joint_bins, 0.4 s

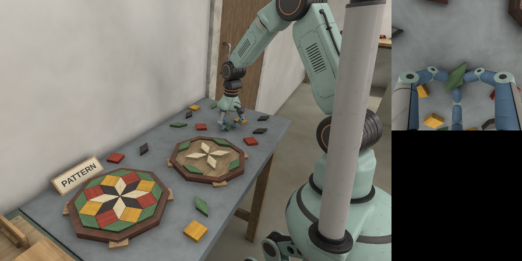R joints 10 21 112 3 37 -52, 425 -76 9, 1 0 -100, 76 65 1, 32, tips 0 -26 133, 20 12 132, -19 12 132. Torso joints 216. Base. Camera -164 699 525, 62 -61 -49, -69 -72 3

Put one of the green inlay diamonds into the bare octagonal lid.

125 113 132 126 139 130 30 128 128 128 128 127 128 128 128 128 128 128 128 128
